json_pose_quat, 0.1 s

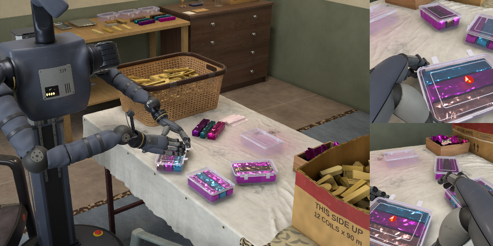R 333 323 114, -34 53 -78, 67 72 19, 96, tips 15 -32 111, 21 125 111, 4 126 112, -12 126 109, -30 122 87. L 219 443 37, 48 -39 -79, -68 -73 -5, 96, tips 15 13 122, 22 -112 121, 4 -107 125, -12 -106 122, -28 -103 103. Camera 1790 -624 1035, -74 53 -42, 58 81 0
{"right": {"position": [0.333, 0.323, 0.114], "rotation": [0.267, -0.316, -0.888, -0.203], "gripper": 0.096, "thumb": [0.015, -0.032, 0.111], "index": [0.021, 0.125, 0.111], "middle": [0.004, 0.126, 0.112], "ring": [-0.012, 0.126, 0.109], "little": [-0.030, 0.122, 0.087]}, "left": {"position": [0.219, 0.443, 0.037], "rotation": [0.097, 0.877, -0.354, 0.311], "gripper": 0.096, "thumb": [0.015, 0.013, 0.122], "index": [0.022, -0.112, 0.121], "middle": [0.004, -0.107, 0.125], "ring": [-0.012, -0.106, 0.122], "little": [-0.028, -0.103, 0.103]}}

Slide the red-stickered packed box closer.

{"right": {"position": [0.332, 0.324, 0.111], "rotation": [0.268, -0.317, -0.887, -0.201], "thumb": [0.015, -0.033, 0.111], "little": [-0.030, 0.122, 0.088]}, "left": {"position": [0.219, 0.442, 0.036], "rotation": [0.098, 0.876, -0.356, 0.310], "gripper": 0.092, "thumb": [0.011, 0.004, 0.124], "index": [0.021, -0.103, 0.124], "middle": [0.005, -0.100, 0.126], "ring": [-0.012, -0.103, 0.123]}}
